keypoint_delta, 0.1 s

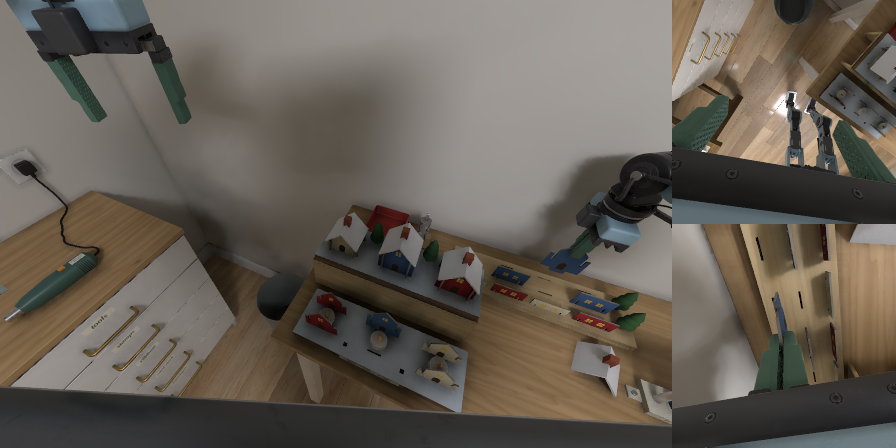R 527 464 361, 1 100 1, -42 1 -91, 2. L -266 155 357, 0 100 1, 100 0 -5, 110. Base. Camera 1416, 0 72 69, 100 0 0

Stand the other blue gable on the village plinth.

R474474463498501494502500503 L500501500 B500500500
